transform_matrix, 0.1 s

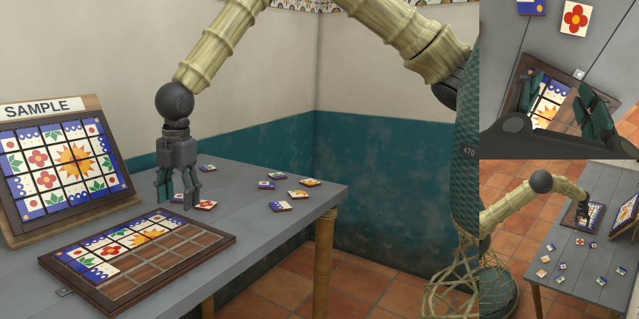R 799 -165 74, 3 -2 -100, -83 55 -3, 64. Base. Camera 722 671 410, -8 -96 -28, -100 9 -1
matrix: -0.553 -0.833 0.026 0.799 -0.833 0.552 -0.017 -0.165 0.000 -0.032 -1.000 0.074; gripper: 0.064
base: 0.000 0.000 0.000

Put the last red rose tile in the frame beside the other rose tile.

matrix: -0.508 -0.861 0.011 0.765 -0.861 0.508 -0.009 -0.224 0.002 -0.014 -1.000 0.068
